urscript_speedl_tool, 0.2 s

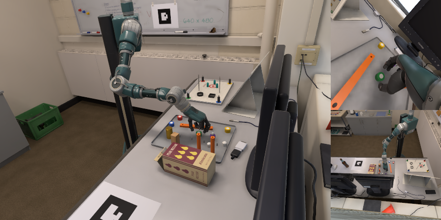R 106 640 907, 1 100 -1, 96 -1 -28, 47, tips 15 16 124, 24 78 125, 7 78 125, -10 41 66, -21 39 60. Base. Camera 1420, -5 49 87, 99 10 0

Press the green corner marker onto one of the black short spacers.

speedl(in_tool([0.002, 0.000, 0.055, 0.00, 0.00, 0.00]), a=5)
rq_move(155)
set_thumb([0.000, 0.018, 0.000])
set_index([0.000, -0.018, 0.000])
set_middle([0.000, -0.018, 0.000])
set_ring([0.000, 0.000, 0.000])
set_little([0.000, 0.000, 0.000])
set_base([0.000, 0.000, 0.00])
